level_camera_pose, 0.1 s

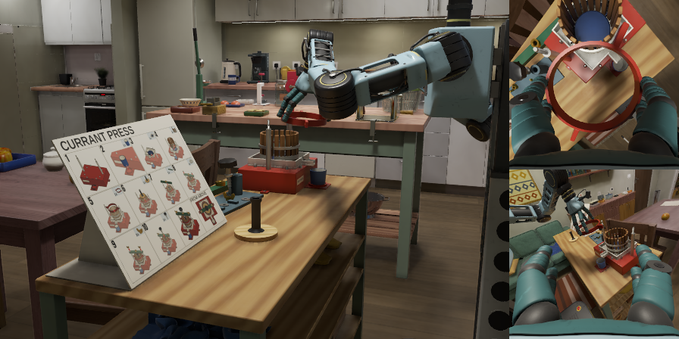R 407 123 1855, -77 19 -60, -57 22 79, 112, tips 19 -66 131, 19 66 131, -19 66 131, -19 -66 131. L 146 191 1605, -15 96 24, 92 5 39, 112, tips 19 70 128, 19 -71 128, -19 -72 128, -19 71 128. Base. Camera 424, 0 21 98, 100 0 0
R602531714423519440443522579112t500500500i500500500m500500500r500500500 L537548651485596524592505539112t500500500i500500500m500500500r500500500 B500500500

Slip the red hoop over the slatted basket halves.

L537542667492597523598503518110t500483505i500526507m500526508r500473507
